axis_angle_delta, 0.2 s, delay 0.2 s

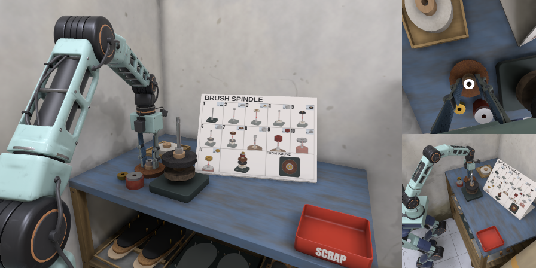R 457 379 40, 1 0 -100, 44 -90 0, 37. Base. Camera 22 -424 443, 61 72 -31, 76 -65 0

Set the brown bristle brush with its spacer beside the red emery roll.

rotation: 0.67 0.71 -0.20 0.1; gripper: 5.4
base: 0.0 0.0 0.0
